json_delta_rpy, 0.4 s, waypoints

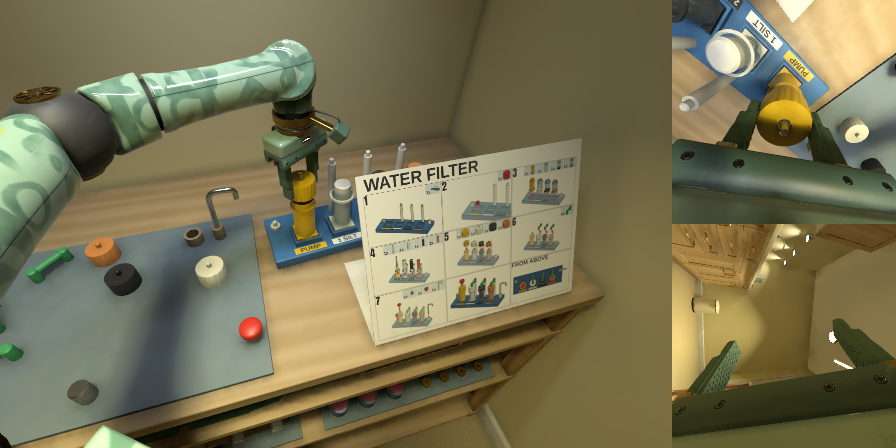R -191 -203 744, -79 54 29, 0 -47 88, 110. L 576 255 1033, 0 0 -100, -94 35 -1, 55. Base. Camera 126 27 1426, 67 23 -71, 33 -94 0

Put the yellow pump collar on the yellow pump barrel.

{"right": {"position": {"x": -0.5, "y": 0.3, "z": 0.6}}, "left": {"position": {"x": -1.9, "y": -0.7, "z": -10.0}, "rotation": {"roll": 0.4, "pitch": -0.1, "yaw": -0.5}, "grip": 0.42}, "base": {"forward": 0.1, "left": 0.4, "turn_left": 0.0}}
